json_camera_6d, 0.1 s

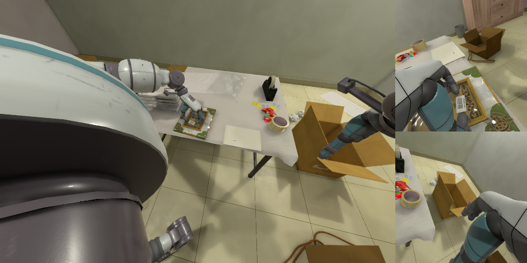R 419 35 388, 0 61 79, 88 -37 29, 119, tips 21 -14 152, 30 130 154, 6 130 155. L -35 -56 785, -8 79 60, -94 -26 21, 28, tips 24 -23 135, 25 -90 135, 8 -54 93. Camera 610, 0 -61 -79
{"right": {"position": [0.419, 0.035, 0.388], "rotation": [-0.472, -0.697, 0.539, 0.881, -0.374, 0.289], "gripper": 0.119, "thumb": [0.021, -0.014, 0.152], "index": [0.030, 0.130, 0.154], "middle": [0.006, 0.130, 0.155]}, "left": {"position": [-0.035, -0.056, 0.785], "rotation": [-0.318, 0.554, -0.769, -0.945, -0.256, 0.206], "gripper": 0.028, "thumb": [0.024, -0.023, 0.135], "index": [0.025, -0.090, 0.135], "middle": [0.008, -0.054, 0.093]}}

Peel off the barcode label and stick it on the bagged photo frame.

{"right": {"position": [0.419, 0.035, 0.388], "rotation": [-0.472, -0.697, 0.539, 0.881, -0.373, 0.289], "gripper": 0.119, "thumb": [0.021, -0.014, 0.152], "index": [0.030, 0.130, 0.154], "middle": [0.006, 0.130, 0.155]}, "left": {"position": [-0.035, -0.056, 0.785], "rotation": [-0.318, 0.553, -0.770, -0.945, -0.254, 0.208], "gripper": 0.028, "thumb": [0.023, -0.023, 0.135], "index": [0.024, -0.090, 0.135], "middle": [0.009, -0.054, 0.092]}}
